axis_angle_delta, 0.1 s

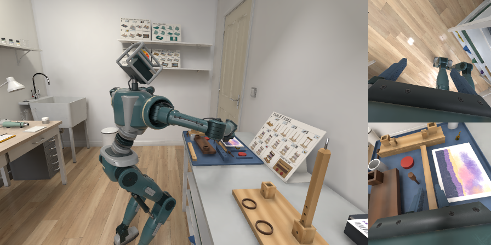R 520 -290 48, 39 59 -71, 84 -55 1, 29. L 330 332 135, 0 0 -100, 0 -100 0, 110. Base. Camera -469 -1020 514, 63 72 -28, 76 -65 3

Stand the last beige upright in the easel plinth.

right position: 0.1 0.1 -1.8
base: 0.0 0.0 0.0
